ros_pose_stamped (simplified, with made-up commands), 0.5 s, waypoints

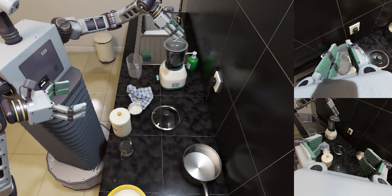R 433 -189 497, 52 78 -36, 83 -55 1, 112. L 667 407 424, 75 5 -66, 6 -100 0, 26. Camera 771 -491 959, -19 61 -77, 96 29 -1
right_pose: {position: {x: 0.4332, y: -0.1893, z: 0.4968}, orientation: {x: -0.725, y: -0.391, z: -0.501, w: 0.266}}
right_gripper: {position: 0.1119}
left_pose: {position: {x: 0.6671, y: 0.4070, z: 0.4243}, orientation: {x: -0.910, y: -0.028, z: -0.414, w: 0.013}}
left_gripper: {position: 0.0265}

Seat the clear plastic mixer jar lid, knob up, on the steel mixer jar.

right_pose: {position: {x: 0.4332, y: -0.1886, z: 0.4969}, orientation: {x: -0.725, y: -0.391, z: -0.501, w: 0.265}}
left_pose: {position: {x: 0.6651, y: 0.4694, z: 0.3950}, orientation: {x: -0.909, y: -0.050, z: -0.412, w: 0.027}}
left_gripper: {position: 0.0000}
